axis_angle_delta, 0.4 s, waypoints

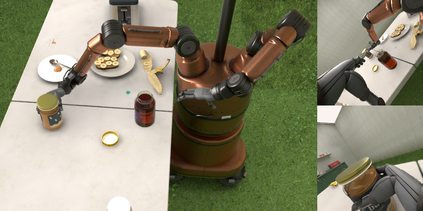R 330 -738 93, 98 11 -16, 12 -99 1, 81, tips 12 -11 103, 17 88 104, 2 86 106, -11 87 104. L 379 -120 247, -9 -20 -97, 14 97 -22, 81, tips 13 31 89, 18 -110 90, 4 -110 91, -10 -111 87. Camera 1420 -239 1399, -66 -2 -75, -6 100 3

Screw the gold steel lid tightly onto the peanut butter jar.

right position: 0.0 0.0 -0.6; gripper: 7.0; thumb: 0.3 3.6 0.1; index: 0.1 -2.9 0.3; middle: 0.2 -2.5 -0.2; ring: 0.1 -1.0 0.2
left position: 0.0 0.1 0.0; thumb: 0.0 0.0 0.0; index: 0.0 -0.1 0.0; middle: 0.0 0.0 0.0; ring: 0.0 0.0 0.0
